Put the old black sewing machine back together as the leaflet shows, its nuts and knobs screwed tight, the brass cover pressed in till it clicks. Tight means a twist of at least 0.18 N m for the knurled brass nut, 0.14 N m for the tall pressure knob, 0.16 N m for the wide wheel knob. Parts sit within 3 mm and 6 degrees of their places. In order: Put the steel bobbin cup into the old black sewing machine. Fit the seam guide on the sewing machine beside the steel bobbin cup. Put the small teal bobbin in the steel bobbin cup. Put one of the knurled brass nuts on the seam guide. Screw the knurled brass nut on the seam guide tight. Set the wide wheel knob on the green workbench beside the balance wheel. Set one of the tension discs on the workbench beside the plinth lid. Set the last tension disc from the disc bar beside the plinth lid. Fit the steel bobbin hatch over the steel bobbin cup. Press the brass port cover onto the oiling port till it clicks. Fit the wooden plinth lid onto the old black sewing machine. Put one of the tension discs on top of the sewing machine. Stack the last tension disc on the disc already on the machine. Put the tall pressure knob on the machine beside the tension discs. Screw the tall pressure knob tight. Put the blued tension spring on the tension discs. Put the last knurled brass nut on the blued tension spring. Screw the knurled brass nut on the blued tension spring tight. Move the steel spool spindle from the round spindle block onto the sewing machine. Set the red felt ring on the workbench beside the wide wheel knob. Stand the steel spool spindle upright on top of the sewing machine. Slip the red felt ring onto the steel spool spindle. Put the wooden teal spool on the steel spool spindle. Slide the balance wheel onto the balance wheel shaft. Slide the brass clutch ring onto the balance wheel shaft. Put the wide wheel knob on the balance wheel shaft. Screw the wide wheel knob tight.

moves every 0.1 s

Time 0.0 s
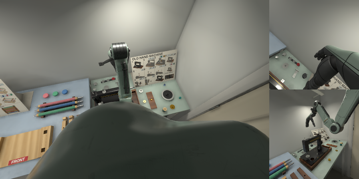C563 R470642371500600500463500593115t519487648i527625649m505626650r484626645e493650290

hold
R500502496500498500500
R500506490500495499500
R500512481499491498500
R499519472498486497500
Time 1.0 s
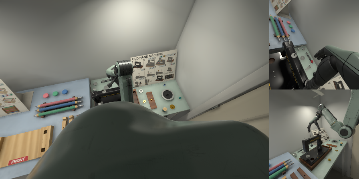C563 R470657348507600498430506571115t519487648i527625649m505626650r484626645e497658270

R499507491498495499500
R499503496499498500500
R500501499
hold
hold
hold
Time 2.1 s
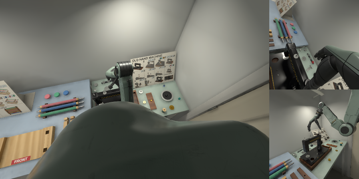C563 R470657346507600497428507569115t519487648i527625649m505626650r484626645e497658269

R500483500e500480498
R500491500e500487496
hold
hold
hold
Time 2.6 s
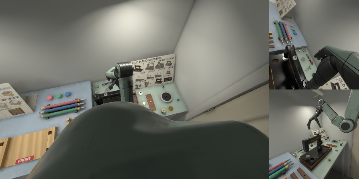C563 R470659346507600497428507569115t519487648i527625649m505626650r484626645e497658268

hold
B500500499
B500500490
B500500478
B500500472
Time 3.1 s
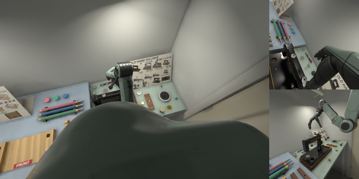C563 R470658346508600497428507569115t519487648i527625649m505626650r484626645e497658268

B500500478
B500500490
B500500498
B500500499
B500500497
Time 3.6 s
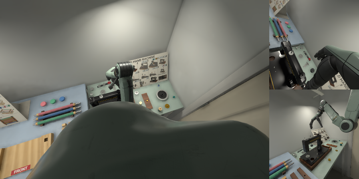C563 R470658346507600497428507569115t519487648i527625649m505626650r484626645e497658268

B500500494
B500500493
B500500492
B500500490
B500500489
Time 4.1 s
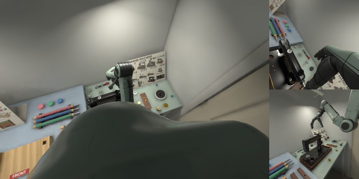C563 R470658346507600497428507569115t519487648i527625649m505626650r484626645e497658268

B500500488
B500500487
B500500486
B500500485
B500500484
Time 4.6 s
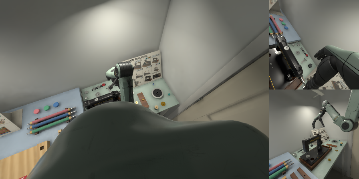C563 R470658346507600497428507569115t519487648i527625649m505626650r484626645e497658268

B500500484
B500500484
B500500483
B500500482
B500500482
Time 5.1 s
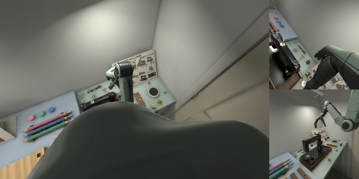C563 R470658346507600497428507569115t519487648i527625649m505626650r484626645e497658268

B500500483
B500500483
B500500483
B500500484
B500500485
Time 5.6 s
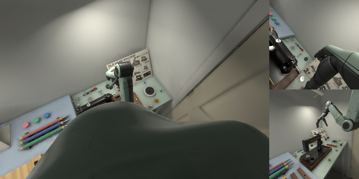C563 R470658346507600497428507569115t519487648i527625649m505626650r484626645e497658268

B500500485
B500500485
B500500487
B500500488
B500500489
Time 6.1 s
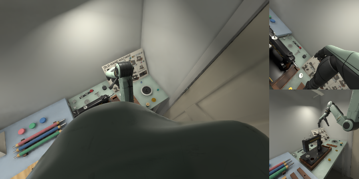C563 R470658346507600497428507569115t519487648i527625649m505626650r484626645e497658268

B500500490
B500500491
B500500492
B500500494
B500500496
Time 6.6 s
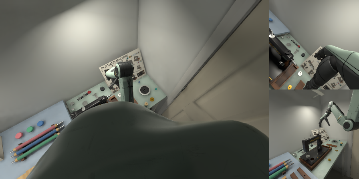C563 R470658346507600497428507569115t519487648i527625649m505626650r484626645e497658268

B500500497
hold
hold
hold
hold
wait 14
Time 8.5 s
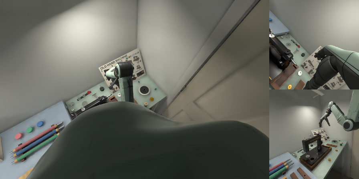C563 R470658346507600497428507569115t519487648i527625649m505626650r484626645e497658268

B495500500
B484500500
B470500500
B460500499
B455500499
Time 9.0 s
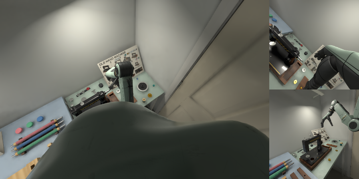C563 R470659345508600497428508569115t519487648i527625649m505626650r484626645e497658267

B457500500
B465500500
B478500500
B492500498
B500500490
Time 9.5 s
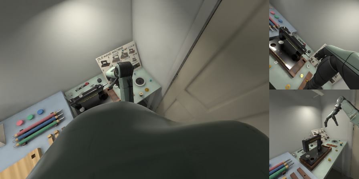C563 R470658346507600498428507569115t519487648i527625649m505626650r484626645e497658269

B501500477
R501500501 B501500463
B500500453
B500500447
R501500500 B500500445
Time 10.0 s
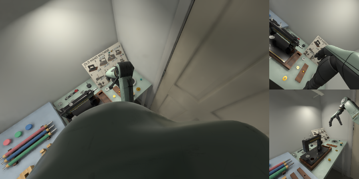C563 R470658346507600497428507569115t519487648i527625649m505626650r484626645e497658269

B500500448
B500500454
B500500464
B500500477
R499500499 B500500491
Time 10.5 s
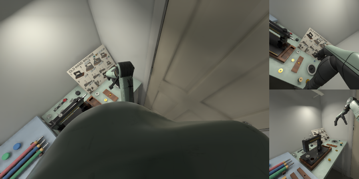C563 R470658346507600497428507569115t519487648i527625649m505626650r484626645e497658268

B506500499
R498500500 B515500501
B526500501
B536500500
B545500500
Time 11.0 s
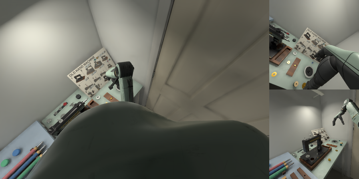C563 R470658346507600498428507569115t519487648i527625649m505626650r484626645e498658266

B551500500
B554500500
B556500500
B557500500
B554500499
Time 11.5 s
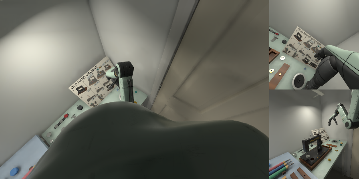C563 R470658346507600497428507569115t519487648i527625649m505626650r484626645e498658265

B550500499
B543500500
B534500500
B524500500
B514500500
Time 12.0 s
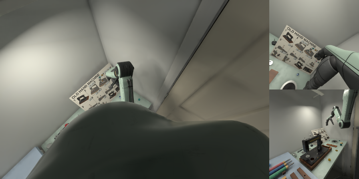C563 R470659345508600497428508569115t519487648i527625649m505626650r484626645e497658267

hold
hold
hold
hold
hold
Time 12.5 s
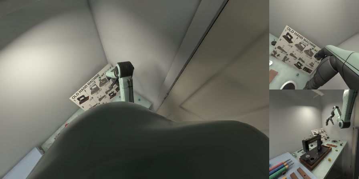C563 R470658346507600498428507569115t519487648i527625649m505626650r484626645e497658269

hold
Ri499500500m500496500
Ri497500500m500472496r500482501
Ri494500500m501440475r500449490
Ri494500499m502440453r502428457
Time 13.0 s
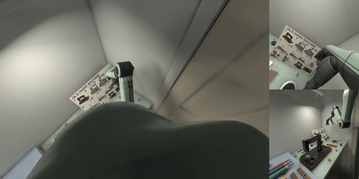C563 R470658346507600497428507569094t519487648i523624649m506576634r484585640e497658268

Rm502464451r503447439
Rm502487472r502479450
Rm501497490r501498477
Rm500498494
Rt500501500i499500500r500500498
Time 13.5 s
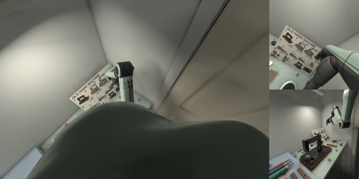C563 R470658346507600497428507569080t520487648i520620650m508553592r487548580e497658268

R497505497500498500500t500504501i499497500
R494511493500495500500t500507501i500494500m500500499
R489521486499491500500t500509501i500491500
R484529481499488501500t500510500i500491499
R481534478500486501500t500510500i500491500
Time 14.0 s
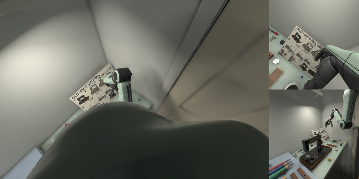C563 R464669339507600498418507557061t520500649i520608650m508552590r486548580e497660260

R479536476500485501500t500511500i500491497
R479537476500485501500t500510499i500490491
R479537476500485502500t500510494i501490486
R479536476499485502500t501511486i502491484
R479537476499485502500t502510482i502491490
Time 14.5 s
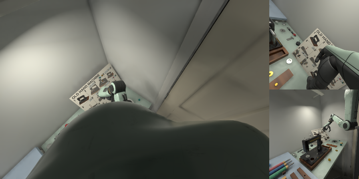C563 R452690326506600499405506530033t521518639i521590632m508552590r486548580e499661245

R479537477500485502500t502508487i501496496
R479537477500485502500i501497499
R479536476500486503500t500504498i500499500
R479537477500486503500t500502499
R480538478500486503500
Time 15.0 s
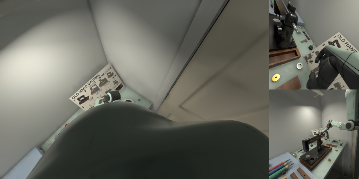C563 R440711313503600500400503503024t522526629i522586631m508552590r486548580e502661238

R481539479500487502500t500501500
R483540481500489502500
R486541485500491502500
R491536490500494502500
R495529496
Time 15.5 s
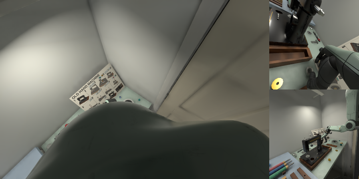C563 R433730304501600500401501486023t522527629i522586631m508552590r486548580e503661239

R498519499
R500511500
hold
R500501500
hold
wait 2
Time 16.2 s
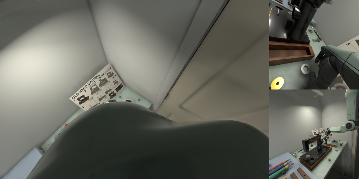C563 R433736304500600500401500486023t522527629i522586631m508552590r486548580e502661240

R505494503502503501500
R511488508504508501500
R520485519505511498500
R525485528503513495500
R521490529499515497500
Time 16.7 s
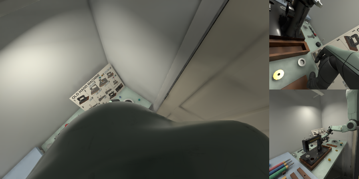C563 R439731311502600505400502499023t522527629i522586631m508552590r486548580e503660236

R514496524496515500500
R509500515496511501500
R504500508497506501500
R501500503
hold
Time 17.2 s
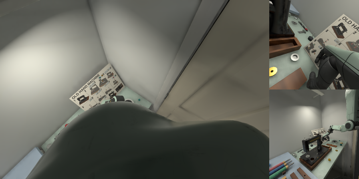C563 R445729319502600499402502518023t522527629i522586631m508552590r486548580e501661239

hold
hold
B496500500
B485500500
B472500500
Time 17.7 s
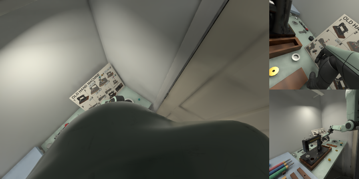C563 R445730319502600499402502518023t522527629i522586631m508552590r486548580e502661236

B461500500
B456500499
B458500499
B466500500
B479500500
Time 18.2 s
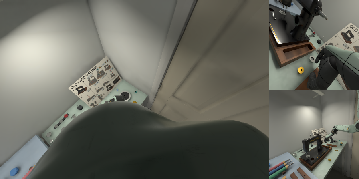C563 R445729320502600500402502518023t522527629i522586631m508552590r486548580e501661240

hold
hold
hold
hold
R501499498
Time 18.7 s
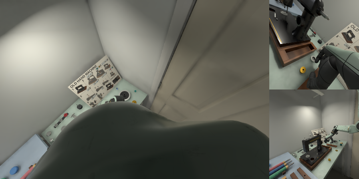C563 R445730319502600499402502518023t522527629i522586631m508552590r486548580e502661238

hold
hold
hold
hold
hold
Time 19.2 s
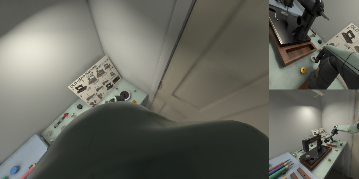C563 R445730319502600499402502518023t522527629i522586631m508552590r486548580e502661238

R492499501501504500500
R481498504502509501500
R469499508503514501500
R461501509503518502500
R467509505501513502500
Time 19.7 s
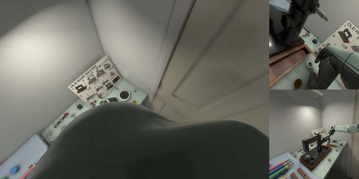C563 R433729322501600502407500537023t522527629i522586631m508552590r486548580e502661239

R480518500498505502500
R491517499
R498510500
R501505500
hold
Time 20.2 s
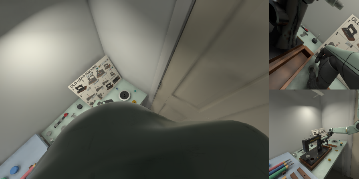C563 R427736322500600500409500541023t522527629i522586631m508552590r486548580e501661242

hold
hold
hold
R499505500500500499500
R499510500
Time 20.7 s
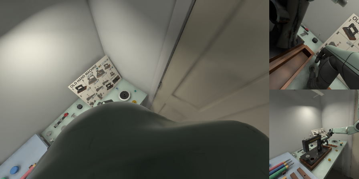C563 R427738322500600500409500541023t522527629i522586631m508552590r486548580e501661243

R500509500
R500507500
hold
hold
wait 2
Rt500502500i500498500
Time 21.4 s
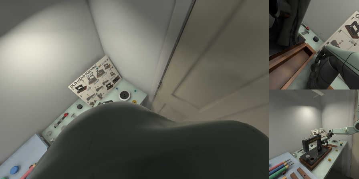C563 R427740322500600500409500541023t522527629i522586631m508552590r486548580e500661243

Rt500505500i501495500
Ri501495500
Ri501495500
Rt500502500i500495500
Rt500502500i500495500
Rt500499499i500499499
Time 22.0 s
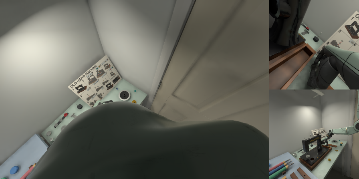C563 R427740322500600500409500541015t522531629i523579631m508552590r486548580e500661243

R500501500t501502498i501496498m500500498r500501498
Rt501505498i501494497m500499496r500500496
Rt501506498
R500499500t500507498i501491497m500500496r500500497
R500493500m501500496r500500497
